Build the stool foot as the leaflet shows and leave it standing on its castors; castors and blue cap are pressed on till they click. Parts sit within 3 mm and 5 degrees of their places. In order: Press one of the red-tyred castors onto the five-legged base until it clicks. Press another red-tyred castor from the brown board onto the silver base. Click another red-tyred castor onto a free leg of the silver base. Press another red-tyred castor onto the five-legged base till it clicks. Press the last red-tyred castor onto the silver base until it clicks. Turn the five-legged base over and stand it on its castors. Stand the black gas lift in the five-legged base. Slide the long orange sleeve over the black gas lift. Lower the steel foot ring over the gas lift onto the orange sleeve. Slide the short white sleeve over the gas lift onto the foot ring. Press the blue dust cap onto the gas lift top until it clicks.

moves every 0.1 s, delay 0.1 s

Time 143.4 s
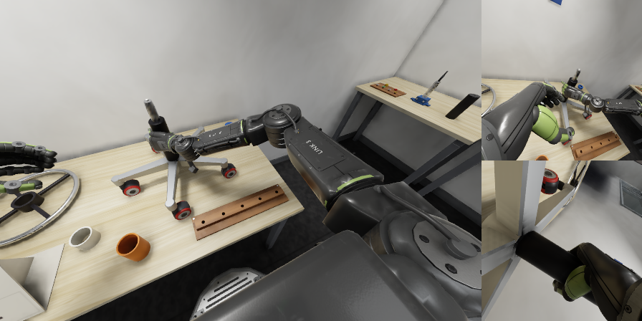C548 R423606379475525594405510472010t515527622i521561624m505545620r488548619l472588609e528560334 L406557297575557534541500409058t515490624i521416626m504416625r488416622l472415609e374552185 E475548

hold
hold
Rt502524493l499503499
Lt500503501i500497501m500499501r500502500
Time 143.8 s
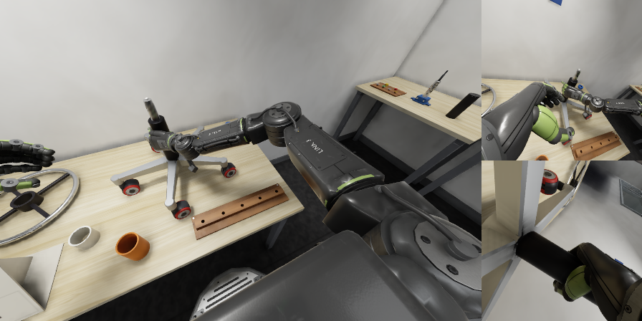C548 R423605380475525593405510472010t514527622i520561624m505545620r488548619l472589609e527559334 L406556297575557534541500409058t515490624i521416626m504416625r488416622l472415609e374552186 E475548

Lt500509501i501489501m501493501r500516495l501507501
Lt500517501i502483500m501485501r501537477l504530494
Lt500518499i502484498m502481500r502539458l507544475
Lt500513498i502489498m502484499r502525452l505537454
Ll502516459
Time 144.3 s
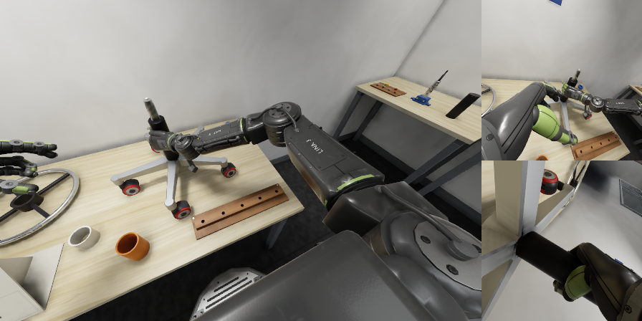C548 R423605380475525593405510472010t514527622i520561624m505545620r488548619l471589609e527559334 L406556298575557534541500409094t515508624i523398626m505399626r489457589l478454594e374552186 E475548

Ll500502478
Lr500500496l500498494
R501504499501500500500t502518496i500489497m500499499 L502500500t500497501i500503501m500504500l501499497
Rt501506499i500496499m500499500r500499500l500501500e497503499 L504509500499502500500t500492502i500508502r500500498
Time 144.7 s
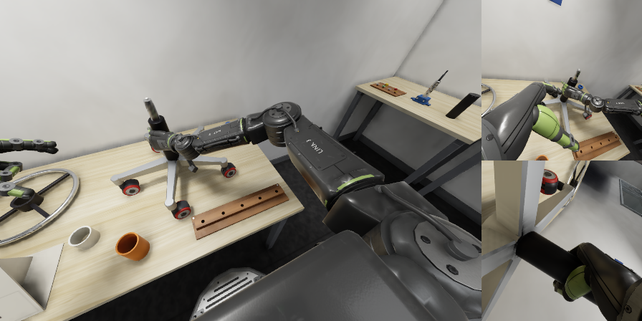C548 R423605380475525593405510471010t514527622i520560624m505545620r488548619l471590609e527559334 L406556298575557534541500409096t515512623i524394624m507393625r490460566l478461562e374552186 E475548

Rt500499500i500501500m500501500r500501500 L507521500499505499500t500497501i500503501r501500500
Rt500498500i500503500m500503500r500503500l500503499 L508534499498507499500
Rt500497500i500505500m500505500r500505500l500504498 L508543496497509499500r500500501
Rt501484501i500519500m501527504r499535502l500512494 L507546493498509500500
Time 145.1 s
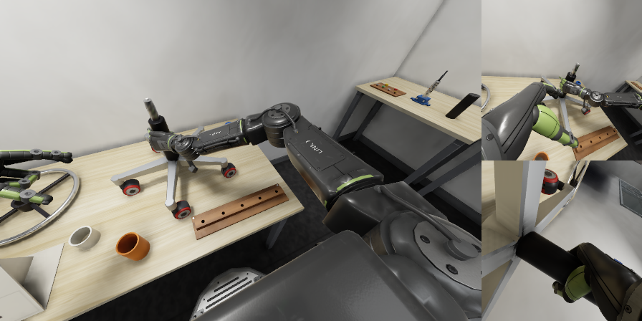C548 R423605380475525593405510472017t514523623i521563625m505546620r488549619l471591609e527559334 L408568297578557526533497406095t515508624i524398625m506397625r491460566l479461560e374554187 E475548

Rt502470501i500533499m500540505r500538503l501511494 L504545491498508501500
R502499498t501475501i500526500m499534504r499528502l500510495 L501545488498508501500
Rt500491500i500511500m499521501r500515499l500507496 L500545487499508502500
Rt500504500m499509500r500507499 L498545487499508502500
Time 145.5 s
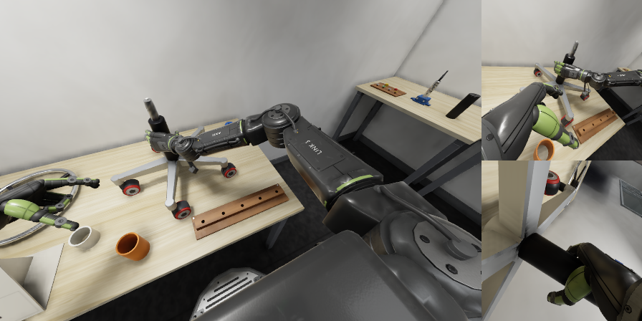C548 R423606379475525593405510471078t515496624i521594625m505585625r487586622l472600605e527560334 L409588292580558514521494402096t515508624i524398625m506397625r490460566l479461560e374556186 E475548

Rl500502499 L495545487499508502500
Rm499502500l500499501 L493544487500508502500
Ri500499500l500497502 L492544488501507501500
Rl500494503 L489545490502507500500
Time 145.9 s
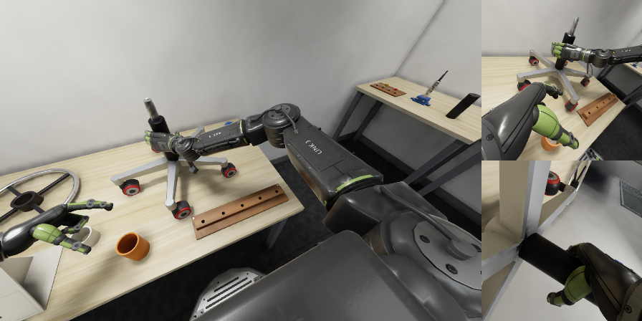C548 R423606379475525594405510472075t515502624i521592625m504591625r487592621l472601604e527560334 L406609286580560504510494401096t515508624i524398625m506397625r490460566l479461560e374562188 E475548

R502498498t500495500i500505500m500506500r500506500l500499501 L488543493504507499500
R503496492t500494500i500507500m500507500r500507500 L489533498504505498500e502523512
R505494485 L491522502504503498500e502519512
R508491477 L495510502503502499500e501511509
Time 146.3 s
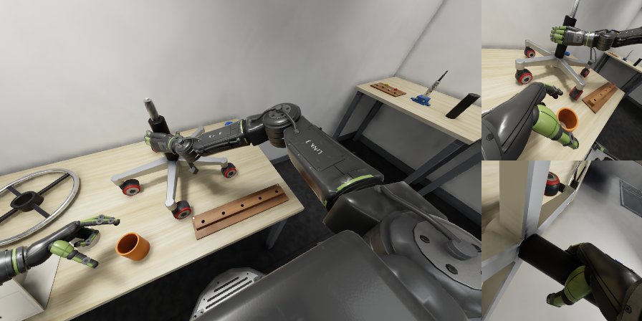C548 R423606377475525594405510471085t515497624i521597625m504597625r487597622l473597606e529559334 L401626284582558500501499400096t515508624i524398625m506397625r490460566l479461560e375572192 E475548

R510490470t500499500 L500503500
R509488467
R509489468e503491501
R509488468e502490501 L501499500
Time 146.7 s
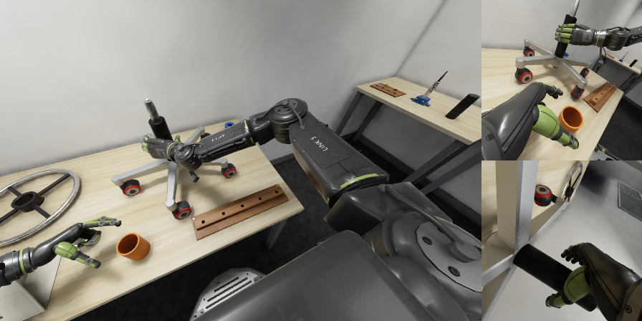C548 R427602364475525594405510471088t515495624i521598625m504598625r487598621l473597606e532556336 L400628284582557500500501400096t515508624i524398625m506397625r490460566l479461560e375573193 E475548

R511487469499500501500e503491501
R523480475495503502500e514486503 Le499501501
R534465484491508504500
R539462489488510504500
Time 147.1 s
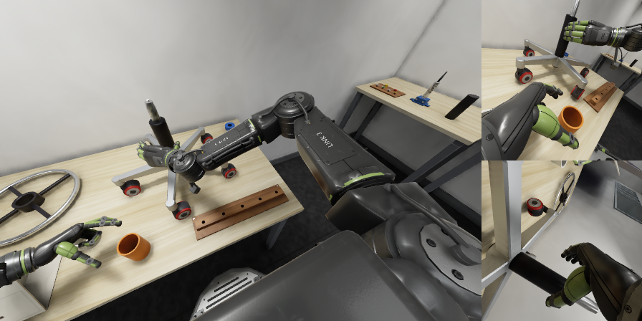C548 R434595353477529593404507474088t515495624i521598625m504598625r487598621l473597606e538549337 L401628285582557500500500400096t515508624i524398625m506397625r490460566l479461560e375573193 E475548

R539459492487510504500
R539460495488511504500e529472498
R539460498489512504500e530472496
R539460502489512504500e532475494
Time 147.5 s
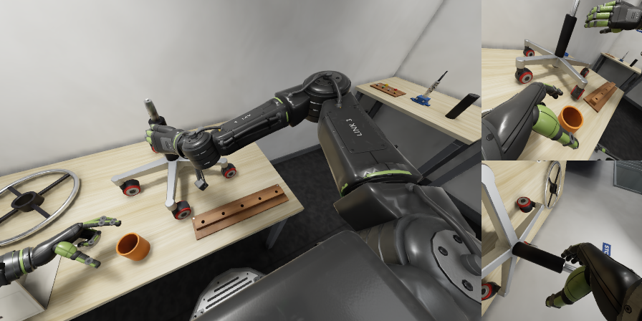C548 R453576349490545589400497491088t515495624i521598625m504598625r487598621l473597606e552538336 L400628285582557500500500400096t515508624i524398625m506397625r490460566l479461560e375573193 E475548

R539460505489512504500e533477492
R539460508490513504500e531478490
R539461510491513504500
R539462512492513505500
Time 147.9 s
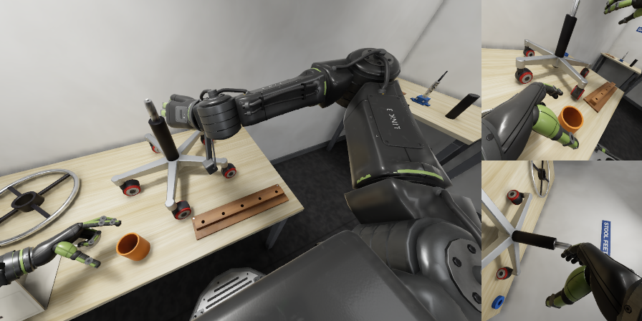C548 R468562352501557582401491508088t515495624i521598625m504598625r487598621l473597606e566529332 L400628285582557500500500400096t515508624i524398625m506397625r490460566l479461560e375573193 E475548

R539462514492513505500
R540463516493513505500
R541465518494514505500
R541466518494513506500e525494486
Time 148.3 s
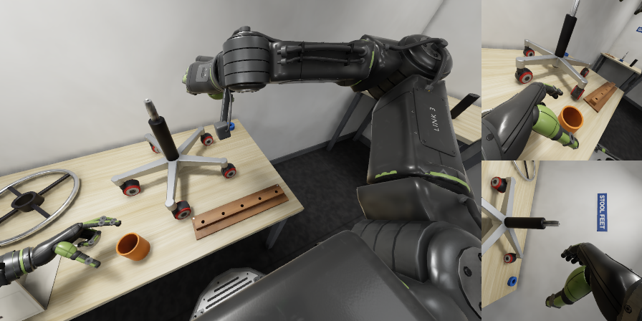C548 R485547358512566574405486527088t515495624i521598625m504598625r487598621l473597606e579526327 L400628285582557500500500400096t515508624i524398625m506397625r490460566l479461560e375573193 E475548

R541467518494512506500e523495486
R543469517495512507500e523498486
R544471516495512508500
R546471515496512509500
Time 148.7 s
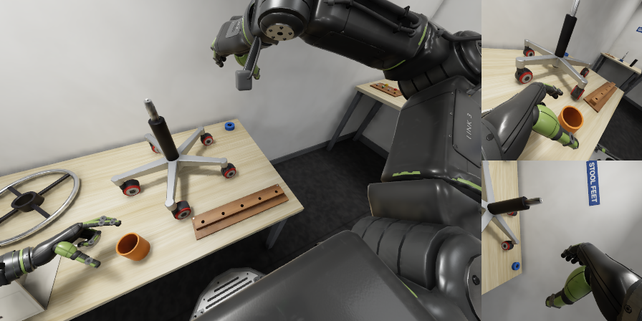C548 R505532366518575564415479548088t515495624i521598625m504598625r487598621l473597606e589525321 L400628285582557500500500400096t515508624i524398625m506397625r490460566l479461560e374573193 E475548

R547473514496511509500
R549475511497510510500
R548477508497510510500
R541481505498508509500
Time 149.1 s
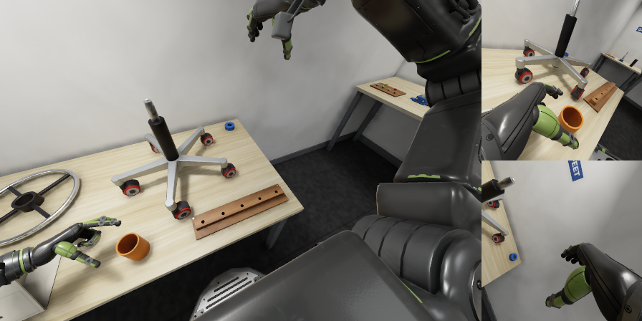C548 R523523371516580558425471560088t515495624i521598625m504598625r487598621l473597606e599528315 L400628285582557500500500400096t515508624i524398625m506397625r490460566l479461560e374573193 E475548

R529487502499505506500
R516493501500503503500
R505497500500501501500
hold
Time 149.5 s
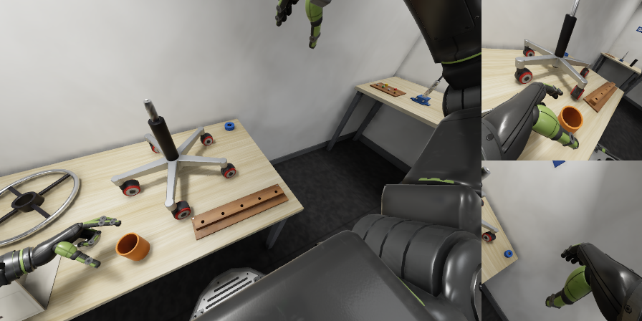C548 R533518372513582555432467566088t515495624i521598625m504598625r487598621l473597606e602530312 L400628285582557500500500400096t515508624i524398625m506397625r490460566l479461560e374573194 E475548

hold
hold
hold
L500499499
R500500500 L499499500
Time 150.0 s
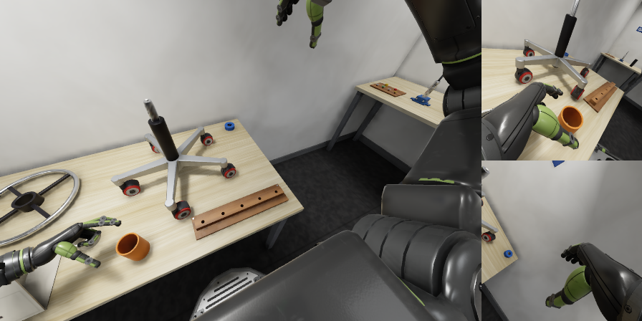C548 R533518372513582555432467566088t515495624i521598625m504598625r487598621l473597606e602530312 L400628285582557500500500400096t515508624i524398625m506397625r490460566l479461560e374573193 E475548

L499499500
hold
R500499499
hold
L505505501t500495500i500505500m500505500
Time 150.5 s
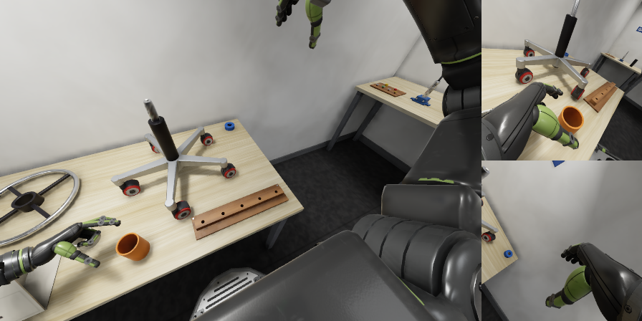C548 R533518372513582555432467566088t515495624i521598625m504598625r487598621l473597606e602530312 L400628285582557500500500400096t515508624i524398625m506397625r490460566l479461560e374573194 E475548

L513517503
L518523503t500496500i500504500m500505500
L517523502t500497500m500502500l500500499
L516520501t500488501i500505501m500506500r500500498l500500498
